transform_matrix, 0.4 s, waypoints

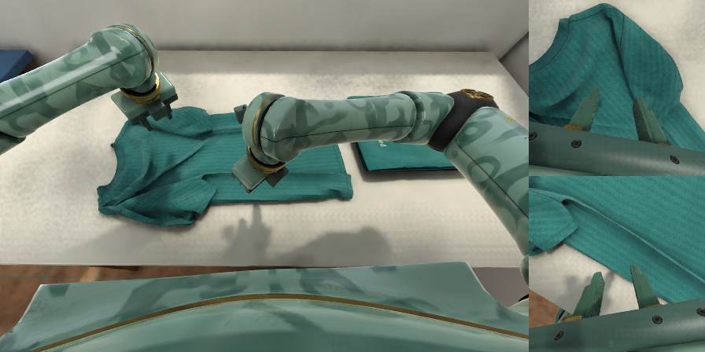R 357 4 898, 14 16 -98, 67 -74 -2, 37. L 530 245 912, 26 23 -94, 66 -75 -1, 46. Base. Camera 148 -3 1310, 46 -2 -89, -5 -100 0
right matrix: 0.728 0.670 0.143 0.357 0.651 -0.742 0.161 0.004 0.214 -0.025 -0.976 0.898; gripper: 0.037
left matrix: 0.709 0.657 0.255 0.530 0.615 -0.754 0.232 0.245 0.345 -0.007 -0.939 0.912; gripper: 0.046
base: 0.000 0.000 0.000

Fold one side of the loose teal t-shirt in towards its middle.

right matrix: 0.420 0.907 0.010 0.376 0.901 -0.419 0.110 -0.125 0.104 -0.038 -0.994 0.882
left matrix: 0.355 0.927 0.121 0.413 0.892 -0.375 0.254 0.219 0.281 0.017 -0.960 0.899
